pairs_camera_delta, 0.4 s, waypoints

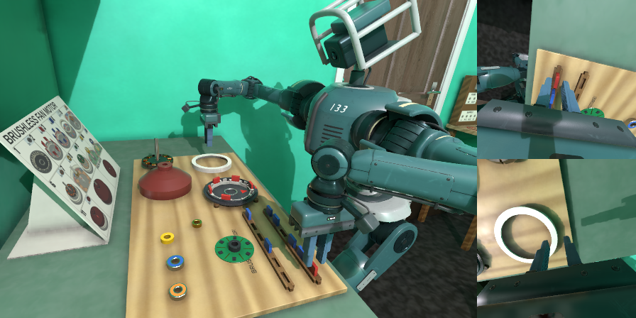R -118 -67 1082, -4 93 37, -30 -37 88, 28. L 149 193 540, -5 93 37, -95 7 -31, 20. Base. Camera 431, 5 -92 -38

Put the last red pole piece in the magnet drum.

R: position x=+0 y=+0 z=+0 | L: position x=+0 y=+11 z=+5 rotation rx=+0.0 ry=-0.1 rz=+0.0 | base forward=+0 left=+0 turn_left=+0.0
